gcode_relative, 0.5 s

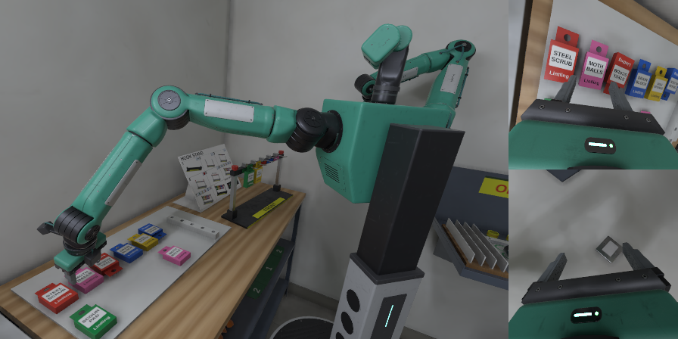R 362 -284 552, 25 -78 -58, 25 63 -74, 110. L 50 892 80, 37 17 -91, 81 -54 22, 65. Base. Camera -608 604 608, 91 -27 -31, -25 -96 9

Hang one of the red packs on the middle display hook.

T2 G91 G1 X-30.0 Y52.7 Z-21.0 A7.6 B8.5 C-3.6 S64.6
